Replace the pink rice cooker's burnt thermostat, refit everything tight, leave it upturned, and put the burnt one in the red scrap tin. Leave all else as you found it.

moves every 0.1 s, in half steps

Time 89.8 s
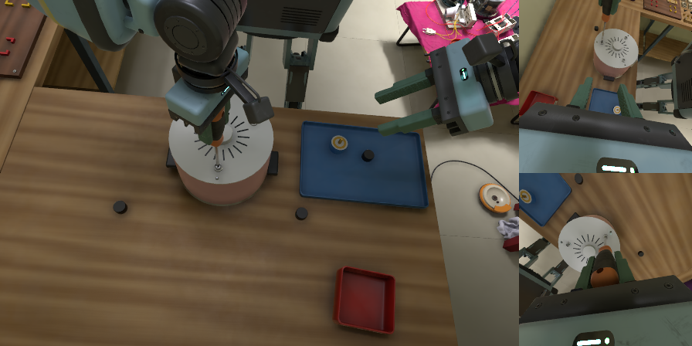C566 R490613319500600499457499410033e421558351 L552603323429571504506500600046e651578368

R500506498502388500500
R500506500500388500500
R500506500500388498500e494520496
R498506500502390498500
R500506500502388500500
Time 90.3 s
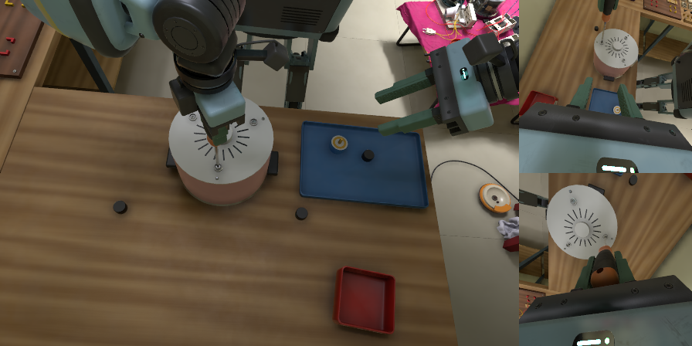C566 R490613318500600499556499417033e420562350 L552603323429571504506500600046e651577368

R500506500500388500500e498516496
R500506500500388500500
R500506500502388500500
R500506500502388500500
R498506500500390500500e496516498
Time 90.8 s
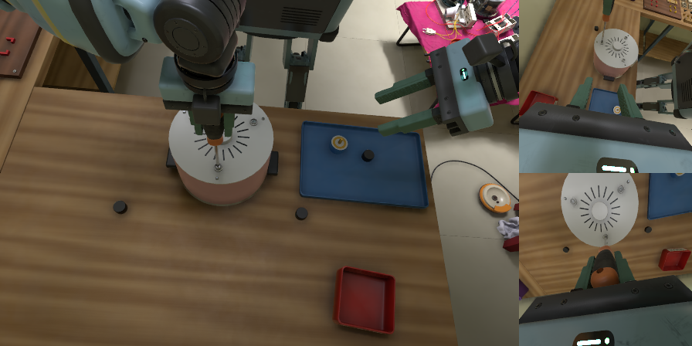C566 R490613318500600500600500508033e421567349 L552603323429571504506500600046e651578368

R498506500500392500500
R500506500500406500500
R500506500500426500500
R500506500500456500500
hold
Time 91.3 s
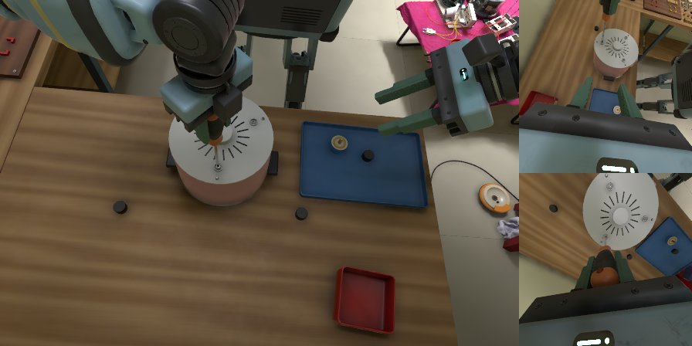C566 R490613318500600499568500573033e420570348 L552603323429571504506500600046e651577368

hold
hold
R500492500
R498480500500502500500
R498476502500510500500e502478504
